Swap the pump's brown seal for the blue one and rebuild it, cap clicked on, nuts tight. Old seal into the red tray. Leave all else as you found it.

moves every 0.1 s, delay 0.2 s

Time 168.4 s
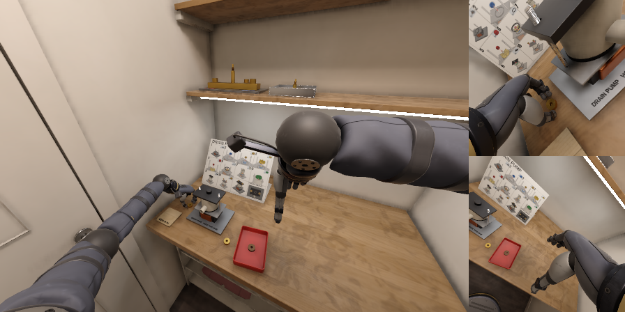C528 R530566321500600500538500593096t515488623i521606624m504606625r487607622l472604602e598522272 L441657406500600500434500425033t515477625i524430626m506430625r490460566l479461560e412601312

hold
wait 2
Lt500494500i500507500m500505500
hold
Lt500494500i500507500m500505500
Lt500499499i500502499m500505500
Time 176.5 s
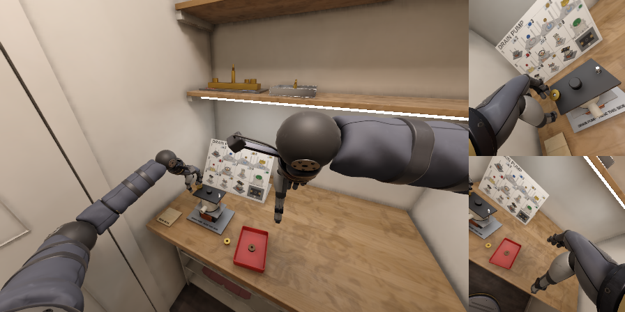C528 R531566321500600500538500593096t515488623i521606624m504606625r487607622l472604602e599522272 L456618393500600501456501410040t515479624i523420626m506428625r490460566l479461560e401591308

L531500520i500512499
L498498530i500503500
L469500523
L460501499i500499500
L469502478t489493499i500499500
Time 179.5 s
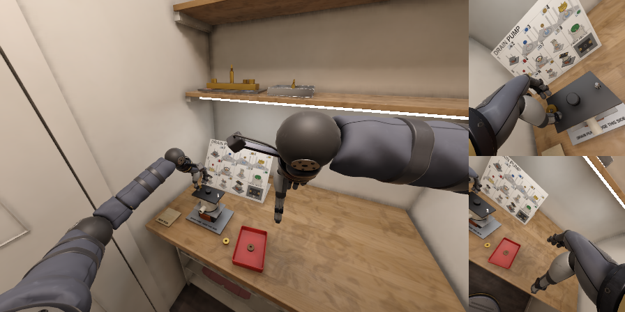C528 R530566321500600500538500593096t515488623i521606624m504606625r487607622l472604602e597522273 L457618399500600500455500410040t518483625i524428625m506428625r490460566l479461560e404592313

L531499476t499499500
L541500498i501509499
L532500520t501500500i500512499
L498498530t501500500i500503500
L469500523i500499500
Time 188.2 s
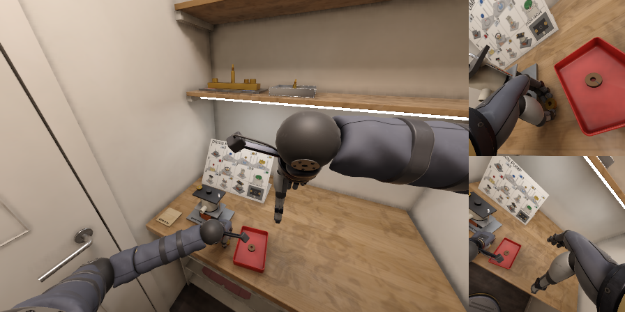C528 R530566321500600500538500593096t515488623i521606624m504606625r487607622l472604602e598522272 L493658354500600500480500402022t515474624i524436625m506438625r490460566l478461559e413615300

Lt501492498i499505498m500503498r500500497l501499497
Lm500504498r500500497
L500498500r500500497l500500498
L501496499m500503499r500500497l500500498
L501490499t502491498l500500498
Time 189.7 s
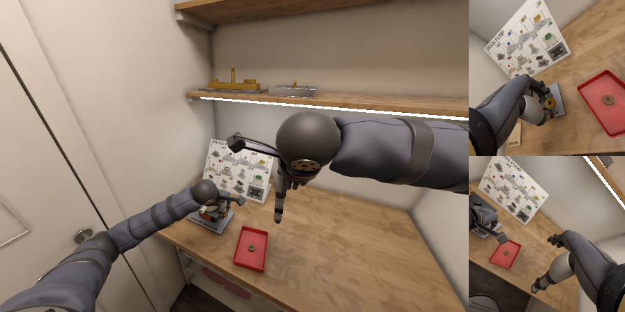C528 R530566321500600500538500593096t515488623i521606624m504606625r487607622l472604602e598522272 L490619365500600500471500404021t515472624i524436626m506438625r490457556l478458551e413600313

L488482540500510500500
L490493533500509500500
L493502521
L497505510501502499500
L499503503501501500500
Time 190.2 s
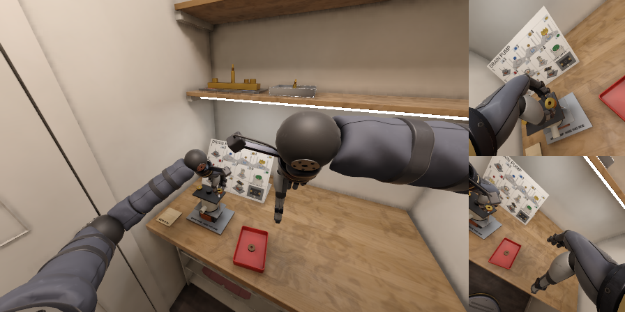C528 R530566321500600500538500593096t515488623i521606624m504606625r487607622l472604602e598522272 L485611382500600499456499410021t515472624i524436626m506438625r490457556l478458551e414594318

hold
hold
hold
L500504501
L501508501
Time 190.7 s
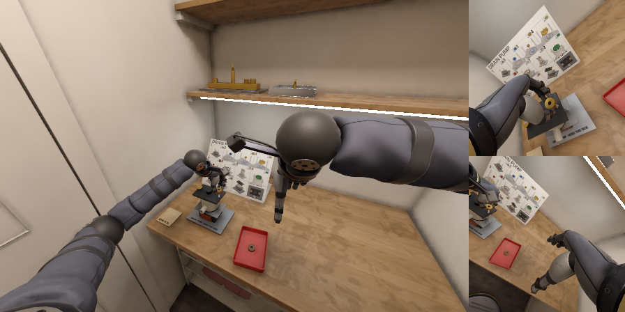C528 R530566321500600500538500593096t515488623i521606624m504606625r487607622l472604602e598522272 L485612383500600500456500410021t515472624i524436626m506438625r490457556l478458551e414594317

L501510500
L500509500
L500508500
L500507500
L501504500
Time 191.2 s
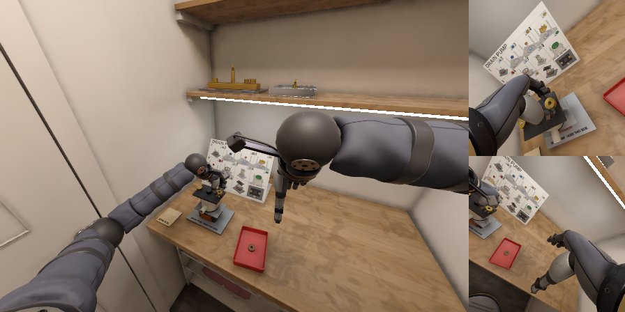C528 R530566321500600500538500593096t515488623i521606624m504606625r487607622l472604602e598522272 L485616384500600500456500410021t515472624i524436626m506438625r490457556l478458551e414596316

Lt503489498
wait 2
Lt501494499i499503499m500502499
Lt500500499i500499500m500501500
Lt500501500i500498500m500498500
Lt500502500i500497500m500497500
Lt500503500i500496500m500496500
Lt501506500i500493500m500492500r500501502l500501501
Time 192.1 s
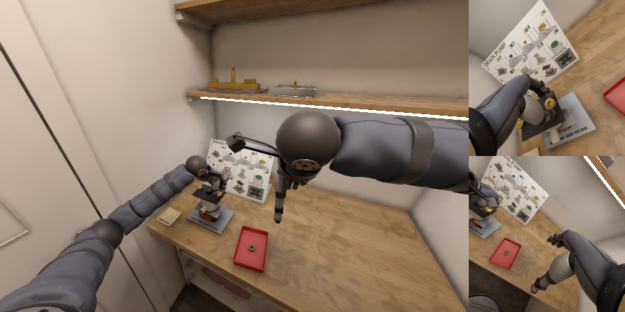C528 R530566321500600500538500593096t515488623i521606624m504606625r487607622l472604602e598522272 L485617384500600500456500410024t514475624i524435625m506436625r490457556l478458551e414596316

Lt501504500r500500504l501502505
Lt501501500r500501504l500501503
Lt500499500r500503504l501502503
Lr500502504l501502503
L502501492r500501505
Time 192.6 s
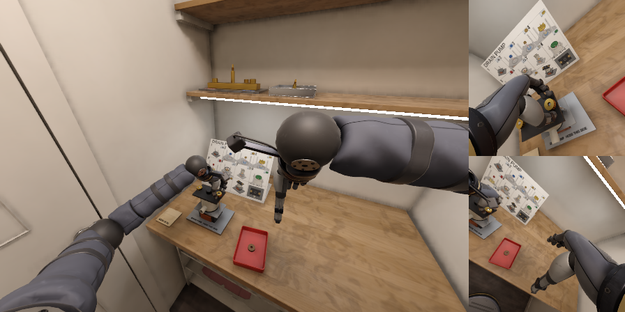C528 R530566321500600500538500593096t515488623i521606624m504606625r487607622l472604602e598522272 L485617384500600500456500410036t515479624i524428625m506428625r490459561l478460555e414596316

L507502479r500499503l500500502
L513502486r500500502
L518501511r500500501l500500501
L506500529m500504499l500500502
L480500531m500501500
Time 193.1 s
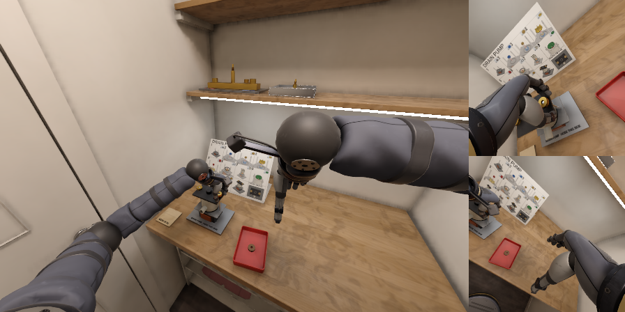C528 R530566321500600500538500593096t515488623i521606624m504606625r487607622l472604602e598522272 L489618380500600500456500410037t515479624i524428625m506426626r490460565l479461558e417598317

L464500512
L463500486t491493499
L486500471t492489499
L519501470t499497500
L537500487t501500501
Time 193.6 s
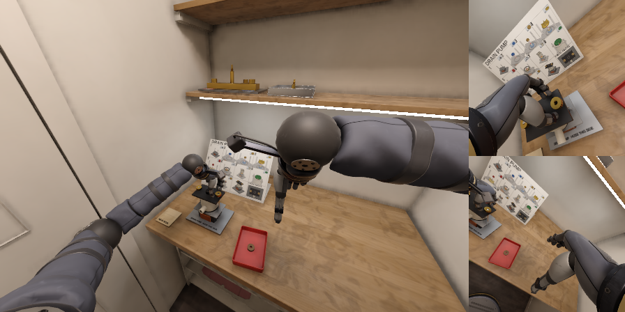C528 R530566321500600500538500593096t515488623i521606624m504606625r487607622l472604602e598522272 L479618384500600500456500410037t515479624i524427625m506428625r490460566l478461560e409596313

L538500511t501502500i501512499
L515499525
L481499528i500501500
L462501512
L461501488t492495500
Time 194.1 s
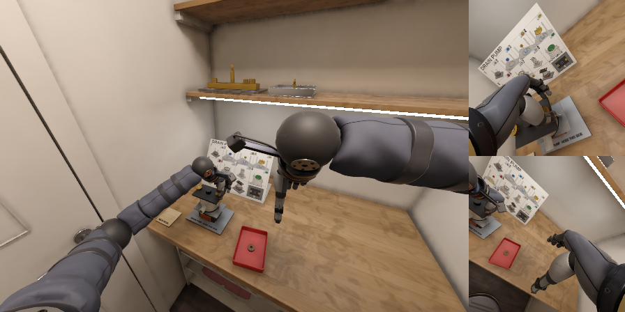C528 R530566321500600500538500593096t515488623i521606624m504606625r487607622l472604602e597522273 L488618386500600500455500410037t517480624i524429625m506428626r490460566l478461560e416597318

L486500472t492491499e474497485
L521500469t499498500e499503497
L539500486
L539500510i501512499
L515499526
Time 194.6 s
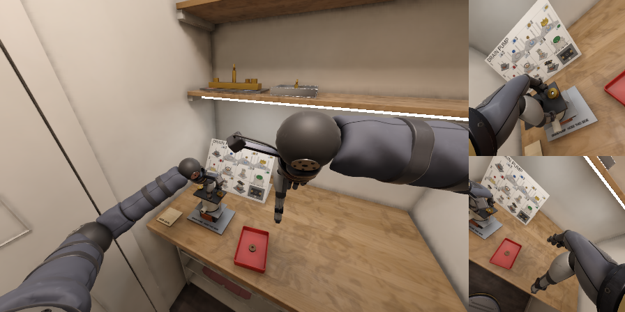C528 R531566321500600500538500593096t515488623i521606624m504606625r487607622l472604602e599522271 L484618379500600501457501410042t514478624i524419626m505423626r490460566l478461560e413597314

L480499529i500501500
L462501512i500499500
L462501487t491496499
L485500472t490491499
L520500470t498498500
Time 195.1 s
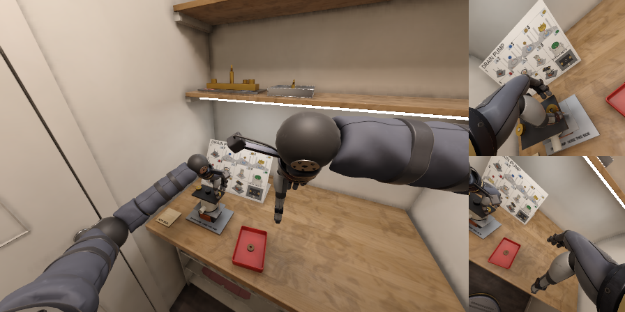C528 R530566321500600500538500593096t515488623i521606624m504606625r487607622l472604602e598523273 L481618387499600500456500410040t518482625i524428625m506428626r490460566l478461560e410596315

L539500487
L540500510t501501500i501512499
L515499525
L480499529t501500500i500501500
L462501512
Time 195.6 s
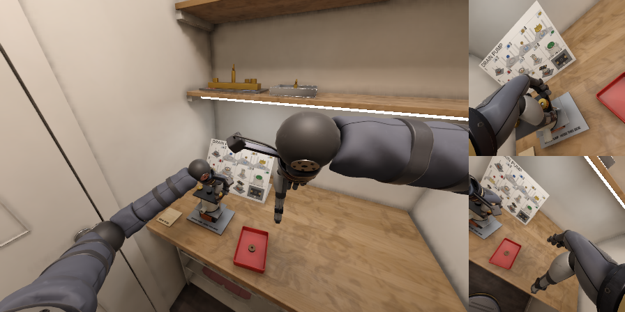C528 R530566321500600500538500593096t515488623i521606624m504606625r487607622l472604602e597522272 L490618383500600500456500410036t514479624i524428625m506427626r490460566l478461560e418598318

L462501488t492495499
L487500472t492492499
L521500470t498498500
L539500486t501500500
L539500510i501512499
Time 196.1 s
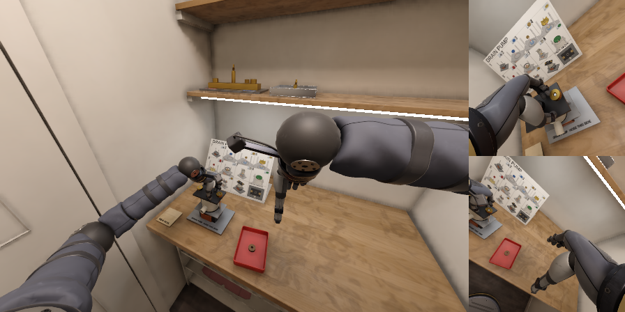C528 R531566321500600500538500593096t515488623i521606624m504606625r487607622l472604602e599522272 L480619381500600501457501410039t514478624i523422626m506428626r490460566l478461560e411597313

L515499526t501500500
L480498529i500501500
L462501511i500499500e476491492
L462501487t491496500
L485501473t490492499
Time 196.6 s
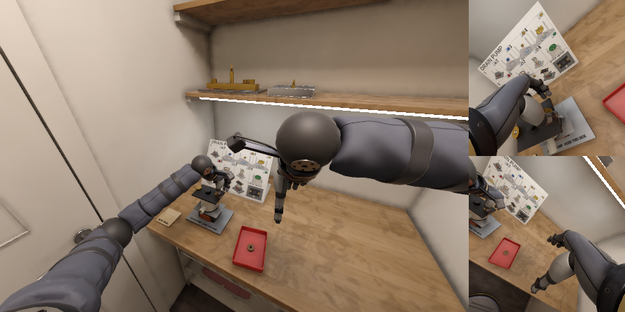C528 R530566321500600500538500593096t515488623i521606624m504606625r487607622l472604602e597523273 L485618388500600499455499410042t526485625i524429625m506428626r490460566l478461560e413596317

L520501470t498498500
L539499487
L540500510i501512499
L515499525
L480499529i500501500
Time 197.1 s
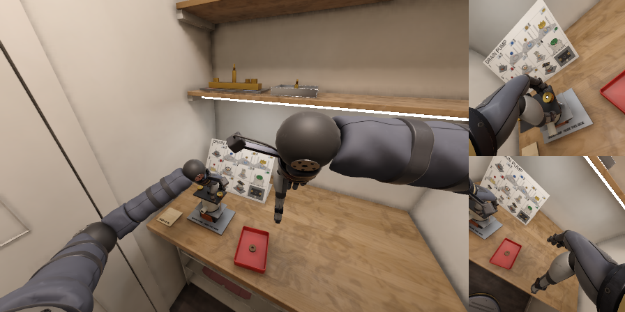C528 R530566321500600500538500593096t515488623i521606624m504606625r487607622l472604602e599522271 L488619380500600500456500410038t514478625i524426625m506425626r490460566l478461560e417598316

L462500512
L462501487t492495499
L487501472t492492499
L521500470t499498499i500499500
L539499487
